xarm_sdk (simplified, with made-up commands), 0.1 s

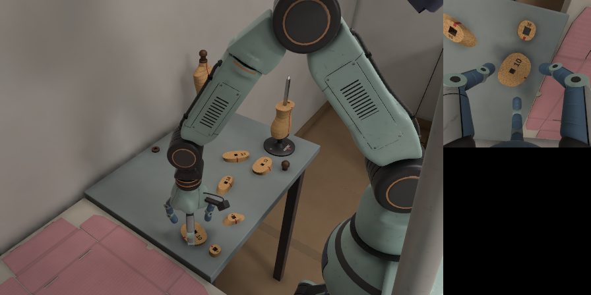R 380 153 868, 0 0 -100, 45 89 0, 81, tips 0 -48 146, 42 24 147, -42 24 147. Base. Camera 37 634 1576, 37 -70 -61, -88 -48 1
arm.set_servo_cartesian([380.0, 152.7, 867.6, 179.8, 0.0, 153.1])
arm.set_gripper_position(482)
arm.move_thumb(0.0, -48.4, 146.4)
arm.move_index(41.5, 24.3, 146.6)
arm.move_middle(-42.1, 24.1, 146.9)
base.move(0.0, 0.0, 0.0)

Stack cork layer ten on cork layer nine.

arm.set_servo_cartesian([379.9, 152.0, 863.6, 179.8, 0.0, 153.1])
arm.set_gripper_position(485)
arm.move_thumb(0.0, -48.5, 147.1)
arm.move_index(42.1, 24.1, 146.3)
arm.move_middle(-41.9, 24.2, 146.5)
